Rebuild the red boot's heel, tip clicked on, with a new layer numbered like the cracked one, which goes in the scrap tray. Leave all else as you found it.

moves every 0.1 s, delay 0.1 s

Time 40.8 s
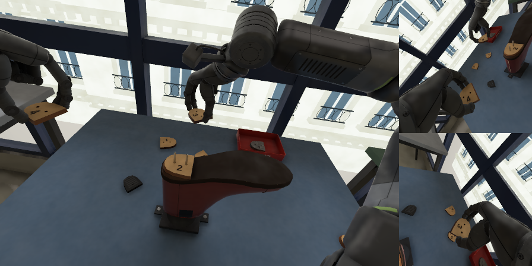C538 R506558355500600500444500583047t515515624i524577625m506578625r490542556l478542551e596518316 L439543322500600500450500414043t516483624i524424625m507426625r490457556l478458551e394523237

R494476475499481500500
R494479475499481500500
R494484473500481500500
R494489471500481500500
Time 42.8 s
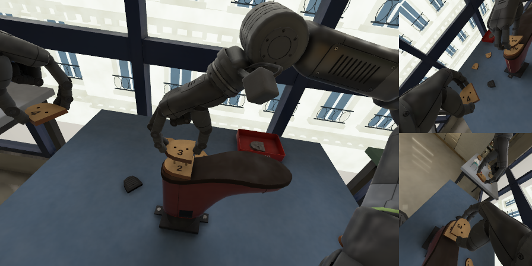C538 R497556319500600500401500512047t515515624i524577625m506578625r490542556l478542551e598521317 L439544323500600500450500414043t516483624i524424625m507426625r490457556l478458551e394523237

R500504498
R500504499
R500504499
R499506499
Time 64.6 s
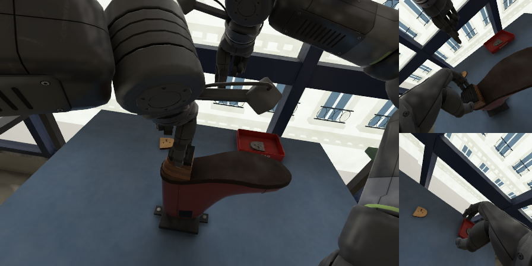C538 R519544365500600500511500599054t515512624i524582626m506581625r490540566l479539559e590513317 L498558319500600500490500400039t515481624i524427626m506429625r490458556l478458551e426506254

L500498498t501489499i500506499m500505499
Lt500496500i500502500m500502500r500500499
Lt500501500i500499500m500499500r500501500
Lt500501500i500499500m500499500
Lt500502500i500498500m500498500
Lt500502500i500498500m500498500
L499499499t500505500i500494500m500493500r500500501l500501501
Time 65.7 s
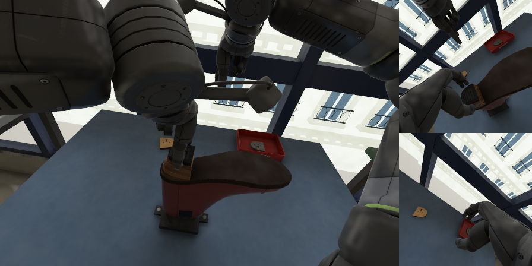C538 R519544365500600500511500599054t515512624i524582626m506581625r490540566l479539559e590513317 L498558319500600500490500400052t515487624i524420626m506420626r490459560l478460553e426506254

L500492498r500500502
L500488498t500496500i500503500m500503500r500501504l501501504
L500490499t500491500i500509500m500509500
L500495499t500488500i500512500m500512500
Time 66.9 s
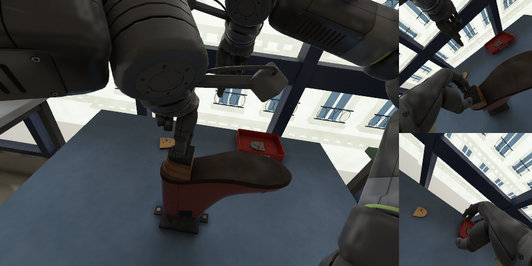C538 R519544365500600500511500599054t515512624i524582626m506581625r490540566l479539559e590513317 L498555319500600500490500400018t515470624i524437625m506437625r490460565l479461559e427505254

L500508499
L500507499m500498501
L499509498t500503501
L499511499i501498501
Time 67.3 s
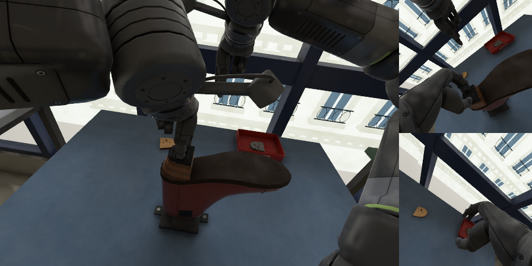C538 R519544366500600500511500599054t515512624i524582626m506581625r490540566l479539559e590513318 L498556319500600501490501400017t515469623i523437625m506437625r490460566l479461560e426506255

L499511499t500500501m500501500l500500499
Lt500495499i500501500m500502500r500500498l500500498
Lt501491498i499503499m500504499r500500497l501500497
Lt500493498m500502499
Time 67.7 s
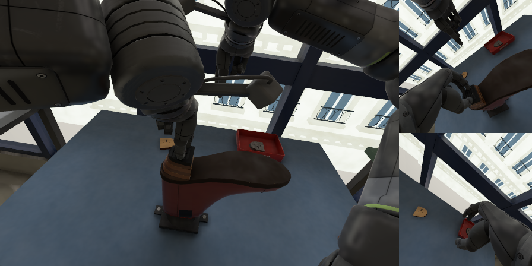C538 R519544366500600500511500599054t515512624i524582626m506581625r490540566l479539559e590513318 L498557319501600501490501400016t515469624i524437625m506438624r490460565l478461559e426506255

L499509499t500495499i500502500r500500498
L499502500t500498500i500500501m500498501
L499495500t500503501i501496501m500495501r500500502l500500501
L499493499t500509501i501492501m500492501l500500502
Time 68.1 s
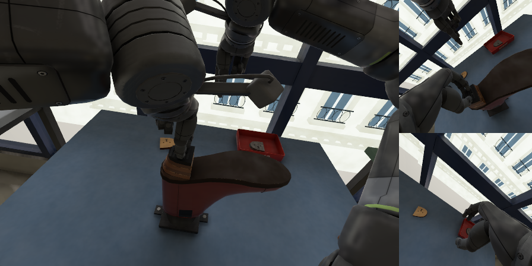C538 R519544366500600500511500599054t515512624i524582626m506581625r490540566l479539559e590513318 L498556319500600500490500400012t515466623i523440625m506439624r490460563l479461557e426506255

L500493498t500506501i501495501m500496501
Lt500509500i500493500m500493500r500500502l500500502
L500497498t500511500i500489500m500489500l500500501
Lt500513500i500487500m500487500
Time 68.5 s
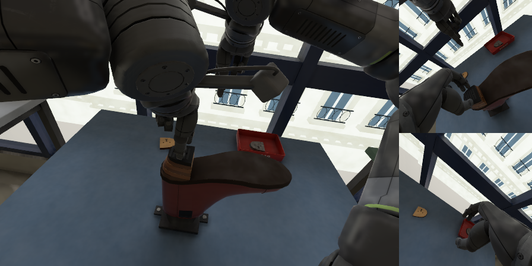C538 R519544365500600500511500599054t515512624i524582626m506581625r490540566l479539559e590513317 L498555319500600500490500400034t515478624i524428625m506428625r490460566l479461560e427506254

hold
hold
hold
hold
hold
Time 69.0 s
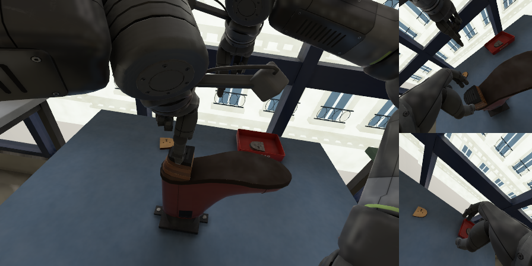C538 R519544365500600500511500599054t515512624i524582626m506581625r490540566l479539559e590513317 L498554319500600500490500400052t515487624i524419626m506420625r490460566l479461560e427506254

hold
L499506498e500500500
L499511498e500501501
L500511499
L500507499
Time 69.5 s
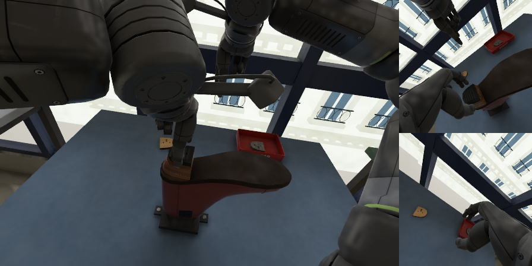C538 R519544365500600500511500599054t515512624i524582626m506581625r490540566l479539559e590513317 L498557319500600500490500400052t515487624i524419626m506420625r490460566l479461560e426506254

hold
hold
hold
Lt500494500i500505500m500505500
hold
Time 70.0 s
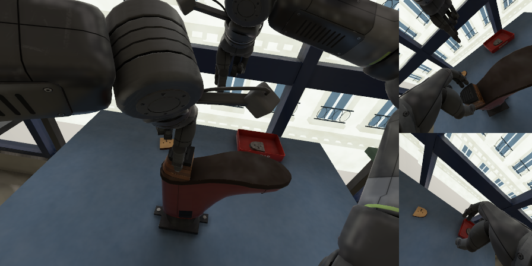C538 R519544365500600500511500599054t515512624i524582626m506581625r490540566l479539559e590513317 L498559319500600500490500400052t515487624i524419626m506420625r490460566l479461560e426507254

Lt500494500i500505500m500505500
Lt500500501i500506500m500505500
Lt500501500i500506500m500505500
Li500501500m500505500
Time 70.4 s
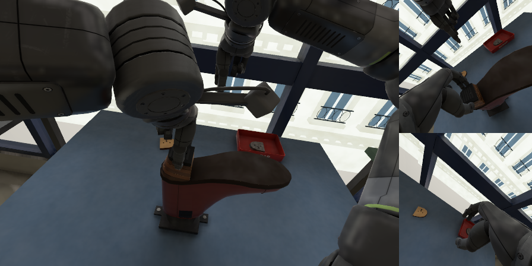C538 R519544365500600500511500599054t515512624i524582626m506581625r490540566l479539559e590513317 L498559319500600500490500400042t515482624i524425626m506426625r490460566l479461560e426507254

L500500498t500498500i499502500m500501500
Lt500491499i499504499m500501499r500500499l500500499
Lt501486498i499508498m500504498r500500497l500500497
Lt501484497i499509498m500506498l501500497
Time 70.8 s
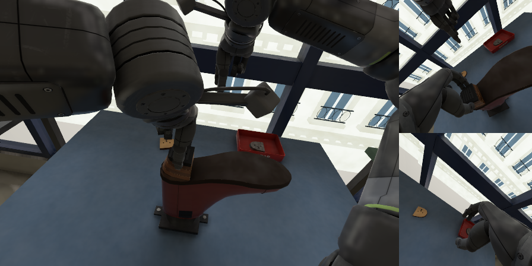C538 R519544365500600500511500599054t515512624i524582626m506581625r490540566l479539559e590513317 L498559319500600500490500400040t515482624i524426626m506427625r490460566l479461559e426507254

L500498498r500500497
L500497498i499510498m500507498r500500497l501499497
L500496499
Lr500500497l500500498
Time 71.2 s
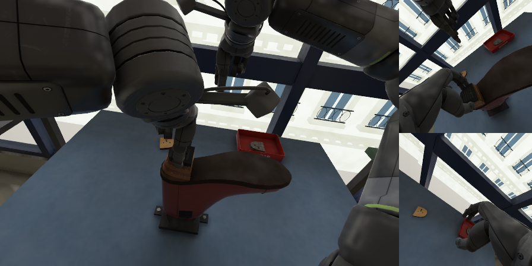C538 R519544365500600500511500599054t515512624i524582626m506581625r490540566l479539559e590513317 L498559319500600500490500400039t515481624i524426625m506428625r491460562l479461555e426506254

Lr499500497l500500498
hold
Lr500499497l500499498
hold
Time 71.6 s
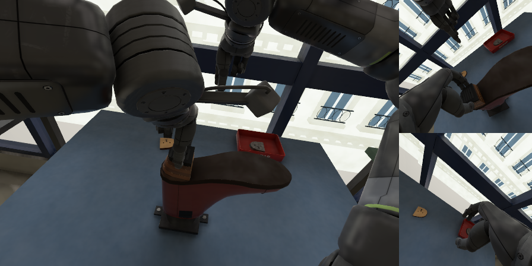C538 R519544365500600500511500599054t515512624i524582626m506581625r490540566l479539559e590513317 L498559319500600500490500400039t515481624i524426625m506428625r490460559l479460553e426506254

hold
L500498498t501486498i499509499r499499499l500499499
L500499498t501490498i500506499m500504499
Lt500497500i500502500m500501500r500499500
Lt500501500i500499500m500499500r501501500l500501501
Lt500501500i500499500m500499500
Lt500502500i500498500m500498500
Lt500502500i500498500m500498500
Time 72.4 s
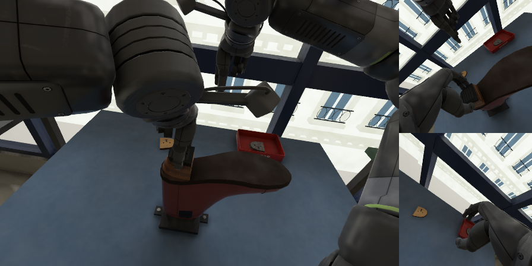C538 R519544365500600500511500599054t515512624i524582626m506581625r490540566l479539559e590513317 L498559319500600500490500400043t515483624i524424626m506426625r491460557l478460552e426507254

Lt500505500i500495500m500494500r500500502l501500501
Li500495500m500494500r499500504l501501502
Lm500495500r500501504l501501505
Lr499500505
L499498498r500500504l500501503
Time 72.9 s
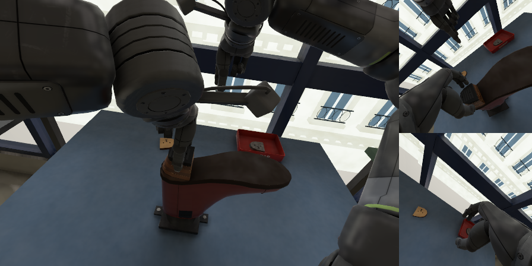C538 R519544365500600500511500599054t515512624i524582626m506581625r490540566l479539559e590513317 L498559319500600500490500400053t514488624i524419626m507420625r490460560l479461555e426507254

L497489497r500499503l500500502
L491480495r500500502l500500502
L476477489r500500502
L462481481e469496476
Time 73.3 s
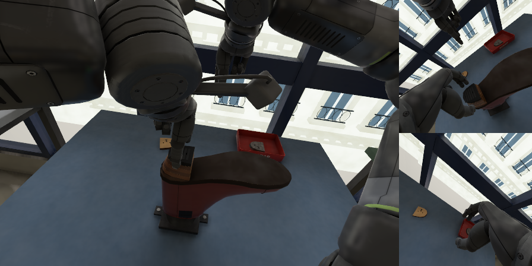C538 R519544365500600500511500599054t515512624i524582626m506581625r490540566l479539559e590513317 L497555318500600500490500400054t514488624i524419626m507419625r490460564l479461558e425506253

L453484477e462499470
L451486476e461502468
L451489477e463506468
L452492477e464508466
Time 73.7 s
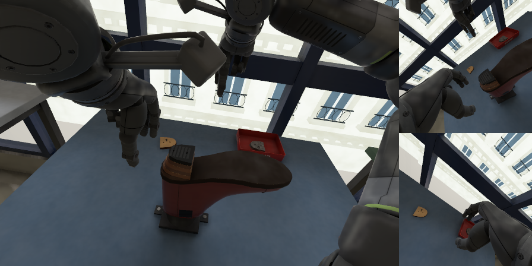C538 R519544365500600500511500599054t515512624i524582626m506581625r490540566l479539559e590512317 L480548310500600500490500400054t515488624i524419626m507419625r490460566l479461559e411505241

L451496476499500500500e465512464
L451496476
L450497477
L453495478
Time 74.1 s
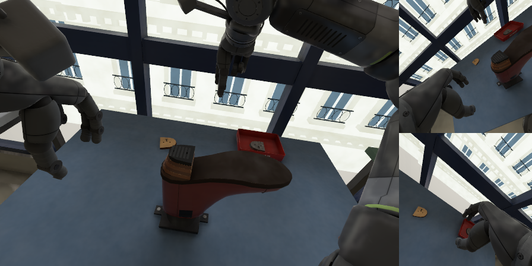C538 R519544365500600500511500599054t515512624i524582626m506581625r490540566l479539559e591513317 L459546301500600500490500400054t515488624i524419626m507419625r490460566l479461559e396509226

L461493481
L471493485e489507477
L485495492
hold
